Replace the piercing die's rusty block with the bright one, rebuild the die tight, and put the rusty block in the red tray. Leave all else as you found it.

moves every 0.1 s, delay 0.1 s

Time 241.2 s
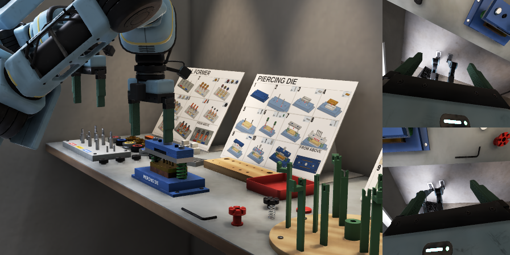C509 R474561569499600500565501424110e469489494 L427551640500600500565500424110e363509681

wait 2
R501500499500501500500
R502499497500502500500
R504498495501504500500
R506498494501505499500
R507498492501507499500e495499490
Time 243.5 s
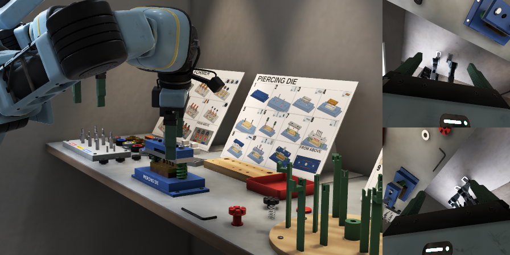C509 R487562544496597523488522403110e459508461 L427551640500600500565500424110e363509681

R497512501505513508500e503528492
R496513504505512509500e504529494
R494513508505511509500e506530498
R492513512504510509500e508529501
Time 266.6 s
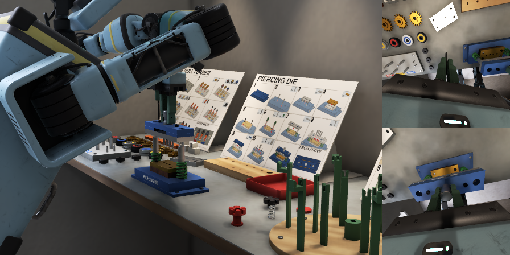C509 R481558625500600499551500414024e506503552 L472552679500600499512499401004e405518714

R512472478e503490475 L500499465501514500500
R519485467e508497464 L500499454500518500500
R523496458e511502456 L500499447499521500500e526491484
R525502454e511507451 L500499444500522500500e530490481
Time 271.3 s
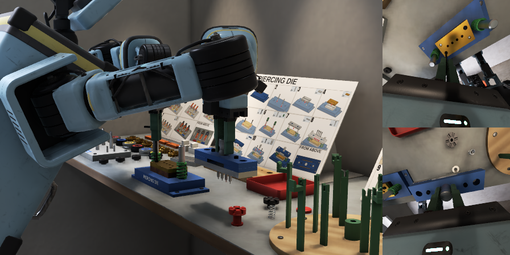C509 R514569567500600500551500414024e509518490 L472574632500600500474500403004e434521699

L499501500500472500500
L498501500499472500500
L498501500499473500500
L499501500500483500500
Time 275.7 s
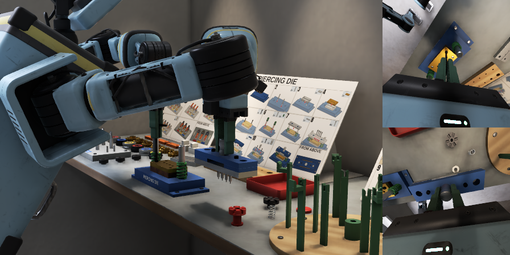C509 R514569567500600500551500414024e509518490 L472572632500600500562500578004e432514698

L499499500500558499500e502509501
L499500500500556500500e501505501
L499500500500555500500e500500500
L499500500500556500500
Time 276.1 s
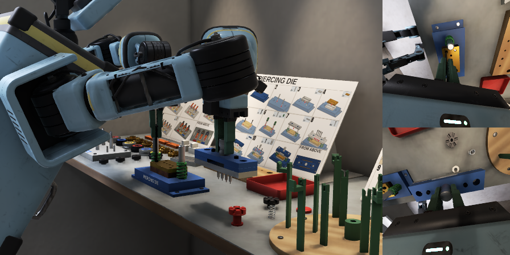C509 R514569567500600500551500414024e509518490 L472572632500600500600500505004e433518699

L499499500500557500500
L499500500500558500500e502509501
L499500500500555500500
L499503500500536500500
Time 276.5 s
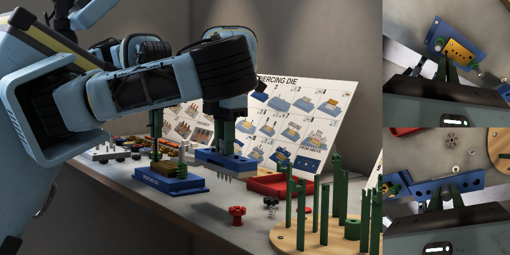C509 R514569567500600500551500414024e509518490 L472572632500600500570500429004e434521699

L499506500500514500500
L499505500
L498503500500500500500
hold
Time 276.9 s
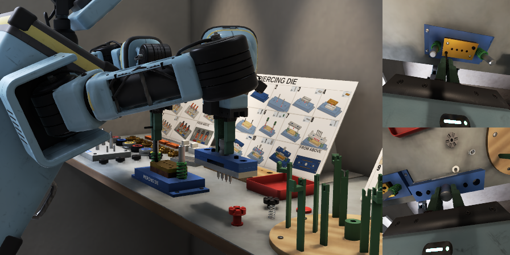C509 R514569567500600500551500414024e509518490 L473574632500600500544500410004e434523699

hold
L499501500500476501500
L499501500500453501500e499492499
L498501500500443500500
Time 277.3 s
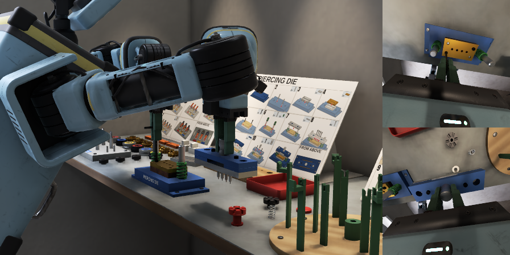C509 R514569567500600500551500414024e509518490 L473574632500600500555500417004e434523699

L498501500500441500500
L498501500500441500500e498491499
L499501500500441500500
L499501500500441500500e497488499
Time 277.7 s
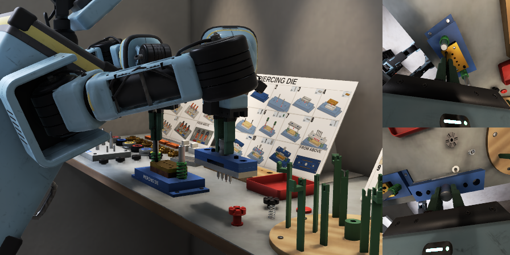C509 R514569567500600500551500414024e509518490 L472574632500600500599500486004e433519699

Re499496500 L499501500500441500500
L499501500500442500500
L499501500500441500500
L499501500500441500500
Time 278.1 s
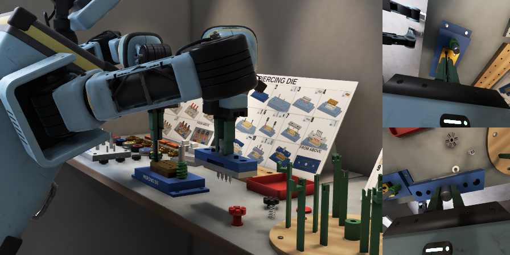C509 R514569567500600500551500414024e509518490 L472574632500600500576500565004e432514698

L499501500500442500500e498489497
L499501500500441500500
L499501500500441500500e497486496
L499501500500442500500
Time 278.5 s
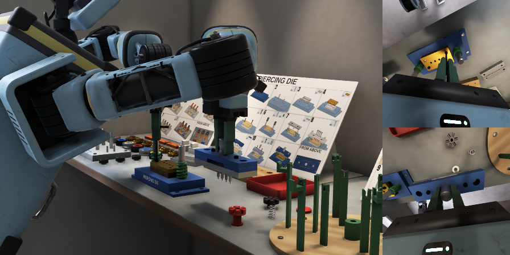C509 R514569567500600500551500414024e509518490 L472574632500600500500500600004e431510697

L499501499500442500500
L498501499500442500500
L498501500500442500500e497487495
L499501500500442500500
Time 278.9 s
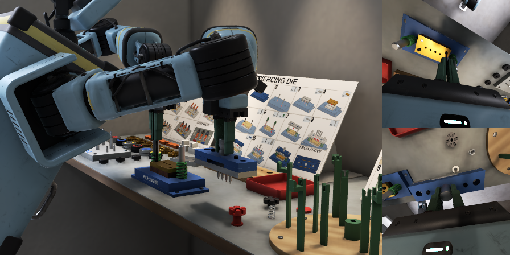C509 R514569567500600500551500414024e509518490 L472574632500600500424500565004e430505695

L499501500500446500500e497485493
L499497500500466500500
L499494500499491500500
L499494500500521500500
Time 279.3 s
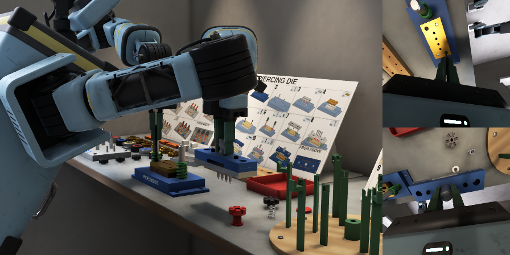C509 R514569567500600500551500414024e509518490 L472573632500600500400500500004e429499693

L499497500500545500500
L499499500500556500500
L500500500500558500500e503512505
L499500500500558500500
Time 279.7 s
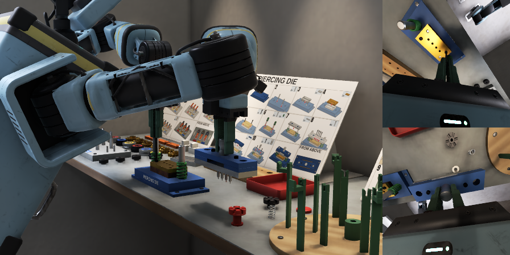C509 R514569567500600500551500414024e509518490 L472572632500600500414500550004e429503695

L499500500500558500500
L499499500500557499500e502511504
L499499500500557499500
L499500500500558500500
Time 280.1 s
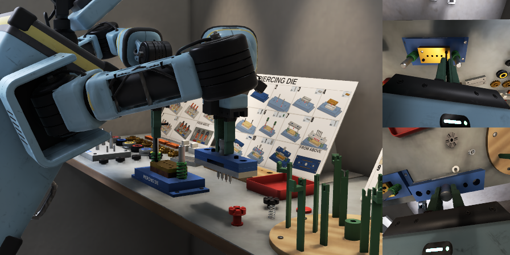C509 R514569567500600500551500414024e509518490 L472572632500600500482500598004e431508697

L499500500500558500500e502512504
L500500500500557500500
L499500500500558500500
L499500500500558500500e502509502
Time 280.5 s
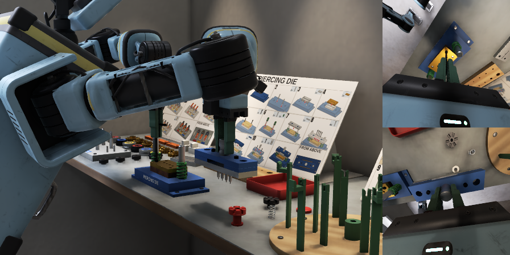C509 R514569567500600500551500414024e509518490 L472572632500600500562500578004e432514698

L499499500500557500500
L499499500500557500500
L499500500500558500500e502511502
L499500501500558500500
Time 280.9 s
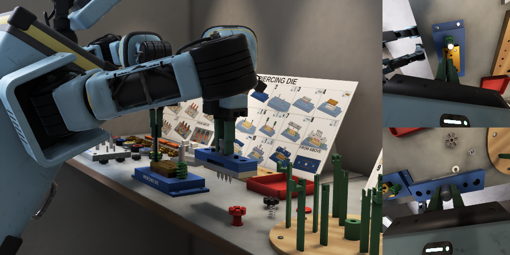C509 R514569567500600500551500414024e509518490 L472572631500600500600500504004e433518699

L499500500500557500500e501508502
L499500500500558500500
L499500500500554500500
L499503500500534500500
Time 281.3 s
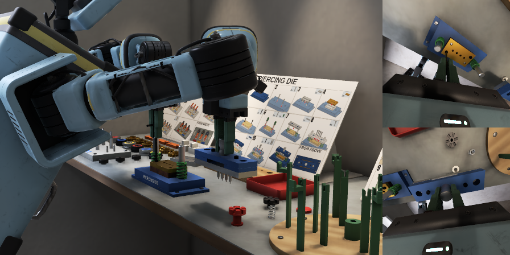C509 R514569567500600500551500414024e509518490 L472572632500600500569500427004e434522699

L499506500
L499505500500502500500
hold
L499501500500500500500
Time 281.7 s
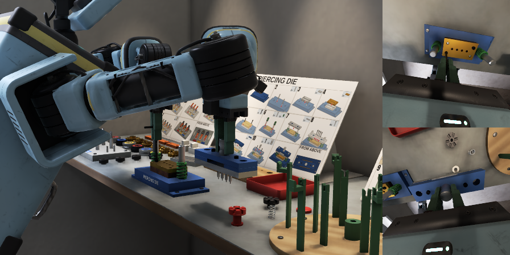C509 R514569567500600500551500414024e509518490 L473573632500600500544500410004e434525699

hold
L499501500500496500500e499496500
L499501500500476500500e498494501
L499501500500454500500
L499501500500444500500
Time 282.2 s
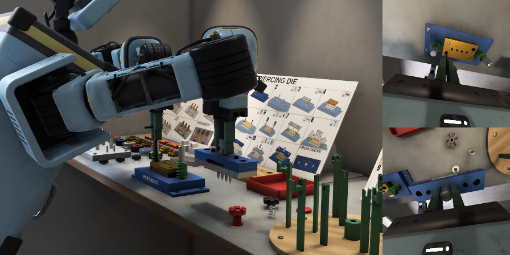C509 R514569567500600500551500414024e509518490 L473573632500600500556500417004e434523699

L499501500500443500500e497491501
L499501500500442500500
L499501500500441500500
L499501500500441500500e498491499
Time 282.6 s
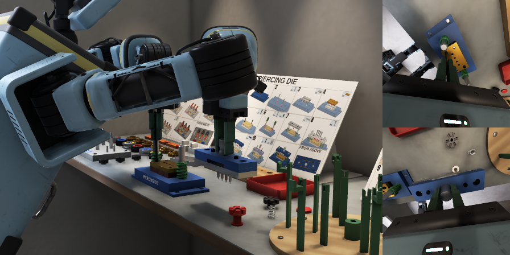C509 R514569567500600500551500414024e509518490 L473573632500600500599500485004e434520699

L499501500500442500500
L499501500500442500500e497489499
L499501500500442500500
L499501500500441500500
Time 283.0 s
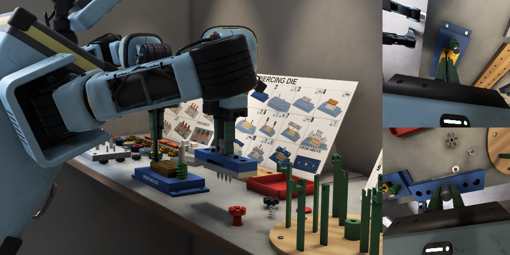C509 R514569567500600500551500414024e509518490 L473573632500600500576500565004e433516698

L499501500500441500500e498488497
L499501500500442500500
L499501500500442500500
L499501500500442500500
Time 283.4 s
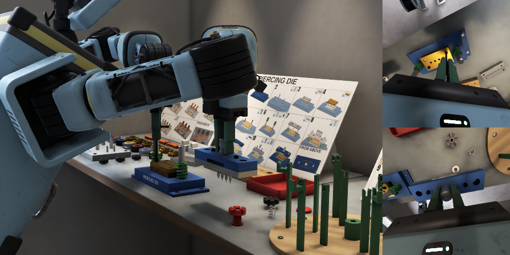C509 R514569567500600500551500414024e509518490 L473573632500600500500500600004e431511697

L499501499500442500500e498487495
L499501499500442500500
L499501500500442500500
L499501500500442500500e497486495
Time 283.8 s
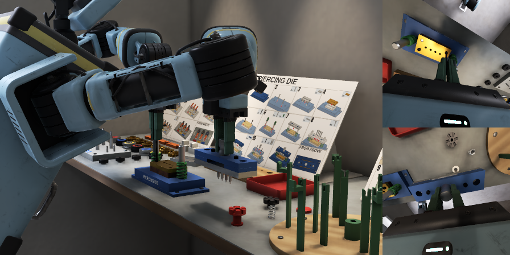C509 R514569567500600500551500414024e509518490 L473573632500600500424500565004e430506696

L499500500500447500500
L499497500500467500500
L499494500500491500500
L499494500500521500500
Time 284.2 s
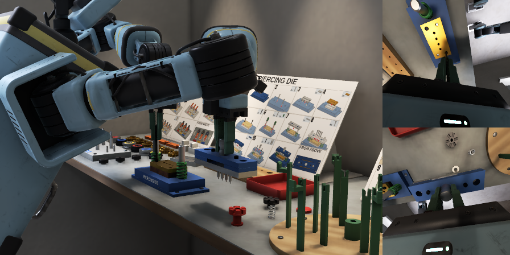C509 R514569567500600500551500414024e509518490 L473573632500600500400500500004e429501694

L499497500500545500500
L499499500500556500500e503513505
L499500500500558500500
L499500500500557500500e502510504
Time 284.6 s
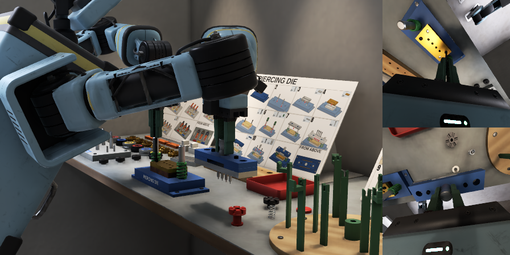C509 R514569567500600500551500414024e509518490 L472572632500600500414500551004e430505696

L499500500500557500500
L499499500500558499500
L499500500500558500500
L499500500500558500500e503511502
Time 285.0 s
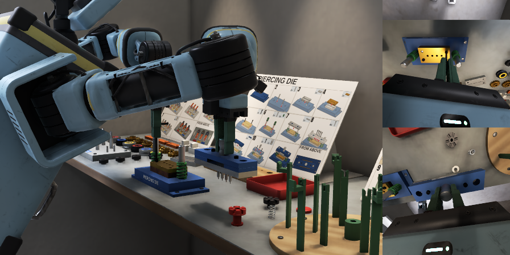C509 R514569567500600500551500414024e509518490 L472572632500600500481500598004e431510697

L500500500500558500500
L499499500500558500500
L499500501500557500500e502510502
L499500501500557500500
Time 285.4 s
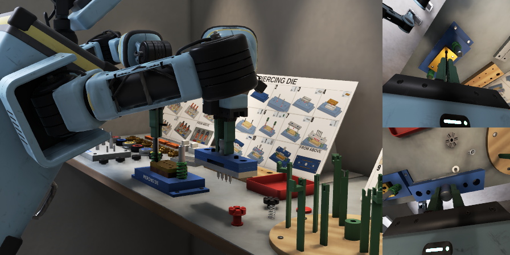C509 R514569567500600500551500414024e509518490 L472572632500600500562500578004e433515698

L499500500500558500500
L499499499500558500500e502508501
L499499500500558500500
L499500500500558500500
